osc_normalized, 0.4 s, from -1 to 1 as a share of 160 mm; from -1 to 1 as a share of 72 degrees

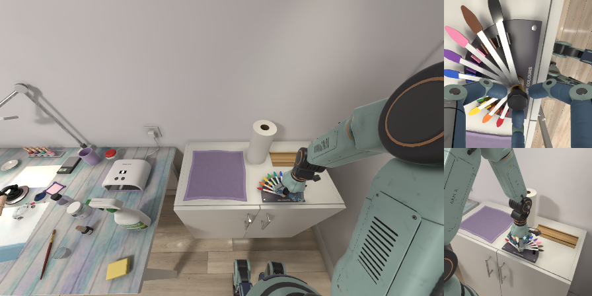R 354 -57 54, 1 0 -100, -93 36 -1, 33, tips 0 -25 132, 21 12 133, -21 12 132. Base. Camera 51 215 697, 65 4 -76, 6 -100 0

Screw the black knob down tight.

[0.000, 0.000, 0.000, 0.000, 0.000, -0.051, 0.69, 0.000, 0.037, 0.000, -0.029, -0.009, 0.001, 0.022, -0.011, 0.000, 0.000, 0.000, 0.000]
